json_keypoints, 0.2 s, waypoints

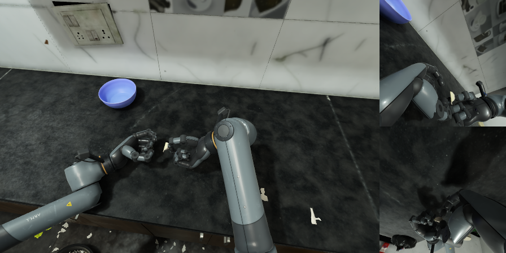R 492 -28 88, 0 100 -2, -19 -2 -98, 0, tips 17 34 108, 25 56 109, 6 45 63, -14 42 56. L 496 10 81, 3 -100 5, -98 -2 20, 16, tips 18 -24 107, 26 -69 109, 6 -44 75, -13 -41 67. Camera 211 -139 584, 60 9 -80, 14 -99 -1
{"right": {"points": [491.9, -147.7, 90.0, 494.0, -27.5, 97.6, 490.2, -27.9, 77.9], "thumb": [17.0, 34.1, 107.8], "index": [24.8, 56.2, 109.4], "middle": [5.6, 45.0, 63.3], "ring": [-13.5, 42.3, 56.5]}, "left": {"points": [491.9, 130.1, 75.1, 478.3, 9.9, 85.1, 513.8, 10.8, 77.9], "thumb": [17.5, -23.8, 107.0], "index": [26.0, -68.8, 108.8], "middle": [5.6, -44.0, 75.1], "ring": [-13.1, -40.7, 67.0]}}

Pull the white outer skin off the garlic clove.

{"right": {"points": [489.3, -147.3, 87.7, 492.3, -27.3, 97.5, 486.5, -27.3, 78.3], "thumb": [18.0, 38.8, 105.5], "index": [24.8, 51.4, 107.1], "middle": [5.6, 45.0, 63.6], "ring": [-13.3, 41.5, 57.0]}, "left": {"points": [488.0, 128.4, 73.8, 474.6, 8.3, 85.0, 510.3, 9.2, 78.1], "thumb": [17.6, -23.5, 107.0], "index": [25.8, -69.0, 108.8], "middle": [5.6, -44.7, 74.9], "ring": [-13.2, -40.7, 67.1]}}
